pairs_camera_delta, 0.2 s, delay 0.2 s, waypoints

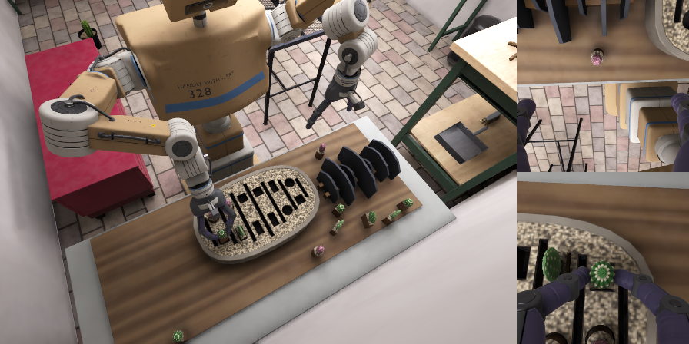R -106 173 754, 24 83 51, -89 40 -23, 20, tips 0 -19 146, 0 17 146. L 217 -169 811, -3 46 89, -89 40 -23, 126, tips 0 75 146, 0 -74 147. Base. Camera 872, 3 -46 -89

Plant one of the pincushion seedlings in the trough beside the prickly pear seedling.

R: position x=+0 y=+1 z=+4 rotation rx=+0.0 ry=-0.3 rz=-0.6 grip=-15 thumb thumb_x=+0 thumb_y=+3 thumb_z=-1 index index_x=+0 index_y=-5 index_z=-1 | L: position x=+0 y=+0 z=+0 rotation rx=+0.0 ry=+0.1 rz=+0.0 | base forward=+0 left=+1 turn_left=+0.0
